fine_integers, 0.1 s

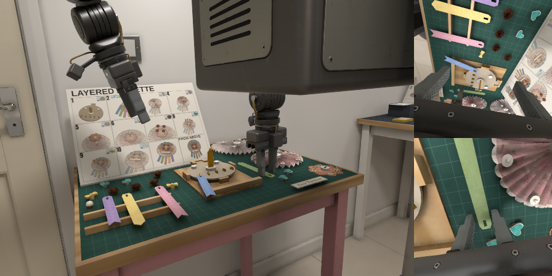R 405 -145 13, 0 0 -100, 9 -100 0, 30. L 456 192 203, 1 -31 -95, 100 3 1, 110. Base. Camera -167 301 279, 89 -41 -22, -43 -90 -5
40519,-14464,1318,31335,1457,-5,2990,45579,19193,20321,20150,20731,-3192,11000,0,0,0

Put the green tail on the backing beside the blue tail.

40471,-14457,1080,31337,1461,24,2990,45563,19198,20328,20148,20727,-3192,11000,8,0,0
